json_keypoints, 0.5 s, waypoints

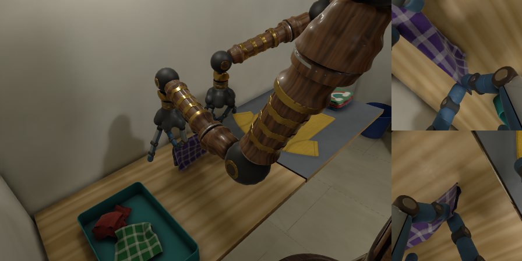R 665 -23 155, 6 0 -100, -98 -19 -6, 0, tips 0 -26 176, 116 0 177, 0 -7 175, -116 0 177. L 681 214 157, 6 0 -100, -99 -10 -6, 0, tips 0 23 176, 116 0 177, 0 6 174, -121 0 176. Base. Camera -43 625 778, 67 -48 -57, -63 -78 -8
{"right": {"points": [657.4, -22.6, 275.1, 674.5, -20.7, 155.9, 654.9, -24.5, 154.7], "thumb": [0.0, -25.9, 176.4], "index": [116.1, 0.0, 176.9], "middle": [0.1, -7.4, 175.1], "ring": [-115.6, 0.0, 177.2]}, "left": {"points": [672.9, 214.0, 276.3, 670.6, 212.9, 155.9, 690.4, 214.9, 157.1], "thumb": [0.0, 22.7, 176.1], "index": [115.7, 0.0, 176.8], "middle": [-0.2, 5.6, 174.5], "ring": [-120.6, 0.0, 175.5]}, "base": [0.0, 0.0, 0.000]}

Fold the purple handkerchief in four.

{"right": {"points": [620.0, -26.0, 227.4, 630.3, -24.0, 107.5, 610.7, -27.8, 107.4], "thumb": [0.0, -1.2, 160.9], "index": [116.0, 0.0, 177.0], "middle": [0.2, -41.9, 143.8], "ring": [-115.5, 0.0, 177.2]}, "left": {"points": [636.1, 211.3, 227.9, 626.7, 210.0, 107.8, 646.6, 212.0, 107.9], "thumb": [0.0, -2.1, 160.0], "index": [116.4, 0.0, 176.8], "middle": [0.0, 38.4, 144.2], "ring": [-120.4, 0.0, 175.7]}, "base": [0.1, -0.2, 0.000]}
